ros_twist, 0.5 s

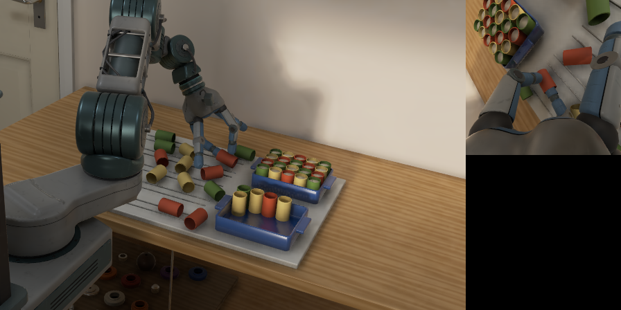R 643 -120 53, -3 -57 -82, 5 82 -57, 13, tips 0 -16 157, 124 0 138, 0 16 157, -124 0 138. Base. Camera -736 -620 764, 85 29 -44, 37 -93 9

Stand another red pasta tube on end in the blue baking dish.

twist: {linear: {x: -0.001, y: 0.000, z: 0.014}, angular: {x: 0.00, y: 0.00, z: 0.00}}
gripper: {position: 0.000}
thumb: {thumb_x: 0.000, thumb_y: 0.015, thumb_z: 0.000}
index: {index_x: 0.000, index_y: 0.000, index_z: 0.000}
middle: {middle_x: 0.000, middle_y: -0.014, middle_z: 0.001}
ring: {ring_x: 0.000, ring_y: 0.000, ring_z: 0.000}
cmd_vel: {linear: {x: 0.000, y: 0.000}, angular: {z: 0.000}}
